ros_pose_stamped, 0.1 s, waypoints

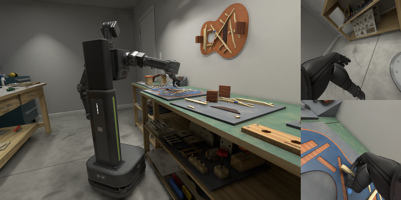R 477 -444 821, -1 0 -100, 70 -72 0, 2, tips 15 28 90, 15 48 92, 6 37 54, -8 35 49, -18 34 44. L 128 288 436, 6 5 -100, -98 -21 -7, 81, tips 13 10 103, 18 -89 104, 3 -90 105, -11 -90 102, -24 -88 86. Base. Camera -1001 -809 1035, 89 40 -22, 40 -92 -5
right_pose: {position: {x: 0.4772, y: -0.4439, z: 0.8213}, orientation: {x: -0.926, y: -0.377, z: 0.004, w: 0.001}}
right_gripper: {position: 0.0016}
right_thumb: {thumb_x: 0.0147, thumb_y: 0.0283, thumb_z: 0.0901}
right_index: {index_x: 0.0153, index_y: 0.0478, index_z: 0.0916}
right_middle: {middle_x: 0.0055, middle_y: 0.0371, middle_z: 0.0544}
right_ring: {ring_x: -0.0079, ring_y: 0.0349, ring_z: 0.0486}
right_little: {little_x: -0.0181, little_y: 0.0341, little_z: 0.0440}
left_pose: {position: {x: 0.1281, y: 0.2884, z: 0.4361}, orientation: {x: -0.776, y: 0.629, z: -0.007, w: 0.037}}
left_gripper: {position: 0.0806}
left_thumb: {thumb_x: 0.0127, thumb_y: 0.0104, thumb_z: 0.1033}
left_index: {index_x: 0.0177, index_y: -0.0891, index_z: 0.1042}
left_middle: {middle_x: 0.0034, middle_y: -0.0896, middle_z: 0.1052}
left_ring: {ring_x: -0.0105, ring_y: -0.0901, ring_z: 0.1021}
left_little: {little_x: -0.0237, little_y: -0.0879, little_z: 0.0857}
base: {forward: 0.0000, left: 0.0000, turn_left: 0.000}

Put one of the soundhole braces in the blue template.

right_pose: {position: {x: 0.5083, y: -0.4067, z: 0.8164}, orientation: {x: -0.936, y: -0.351, z: 0.001, w: -0.001}}
right_gripper: {position: 0.0005}
right_thumb: {thumb_x: 0.0156, thumb_y: 0.0306, thumb_z: 0.0885}
right_index: {index_x: 0.0158, index_y: 0.0432, index_z: 0.0894}
right_middle: {middle_x: 0.0055, middle_y: 0.0371, middle_z: 0.0543}
right_ring: {ring_x: -0.0080, ring_y: 0.0350, ring_z: 0.0485}
right_little: {little_x: -0.0180, little_y: 0.0341, little_z: 0.0439}
left_pose: {position: {x: 0.1276, y: 0.2887, z: 0.4358}, orientation: {x: -0.776, y: 0.629, z: -0.008, w: 0.036}}
base: {forward: 0.0001, left: -0.0001, turn_left: 0.000}
